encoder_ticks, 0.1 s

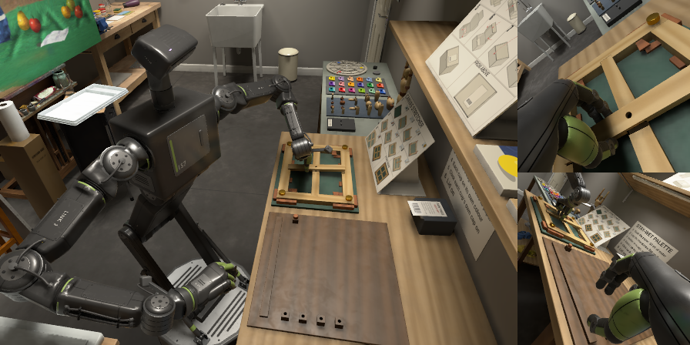R joints 41 76 -58 105 147 -52 -89, 383 -221 152, 8 50 -86, 14 85 51, 36, tips 15 22 124, 24 72 125, 6 72 125, -10 40 66, -22 39 59. L joints 44 80 -77 120 48 -107 162, 274 484 47, 2 14 -99, 44 -89 -11, 24, tips 14 -28 124, 24 -67 125, 6 -67 125, -10 -43 56, -22 -42 51. Torso joints 443. Base. Camera 767 -592 926, -45 65 -61, 83 55 -3
2509,2917,1385,3245,3719,1461,1035,36,15,22,124,24,72,125,6,72,125,-10,40,66,-22,39,59,2552,2955,1173,3408,2595,835,3895,24,14,-28,124,24,-67,125,6,-67,125,-10,-43,56,-22,-42,51,443,0,0,2048

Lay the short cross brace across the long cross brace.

2509,2917,1385,3245,3719,1461,1035,36,15,22,124,24,73,125,6,73,125,-10,40,66,-21,39,59,2550,2954,1172,3407,2595,833,3896,10,16,-53,115,22,-55,122,5,-53,119,-10,-43,56,-21,-42,51,444,0,0,2048
